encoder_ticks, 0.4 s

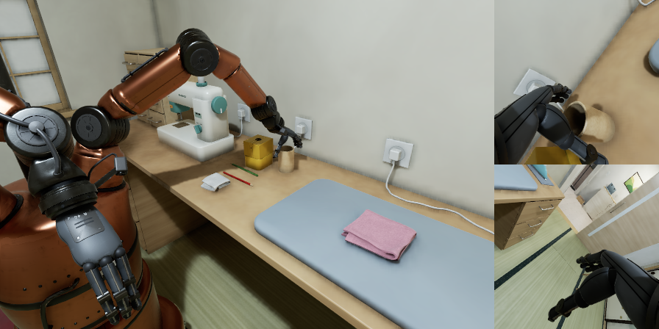R joints -21 35 10 107 -77 38 85, 509 20 211, 0 0 -100, 100 0 0, 81, tips 13 -10 103, 18 89 104, 3 90 105, -11 90 102. L joints 41 38 -44 90 59 8 -35, 212 739 79, 1 -1 -100, -8 -100 1, 81, tips 12 23 96, 17 -103 95, 3 -103 97, -10 -103 95. Torso joints 24. Camera 845 -27 523, -67 59 -44, 68 74 -5
1804,2442,2159,3260,1170,2483,3018,81,13,-10,103,18,89,104,3,90,105,-11,90,102,2514,2477,1551,3071,2716,2143,1654,81,12,23,96,17,-103,95,3,-103,97,-10,-103,95,24

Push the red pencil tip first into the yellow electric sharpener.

1804,2441,2159,3260,1172,2485,3016,81,13,-10,103,18,89,104,3,90,105,-11,90,102,2398,2440,1384,3095,2682,2229,1709,81,13,24,96,17,-102,96,4,-103,97,-10,-103,94,23
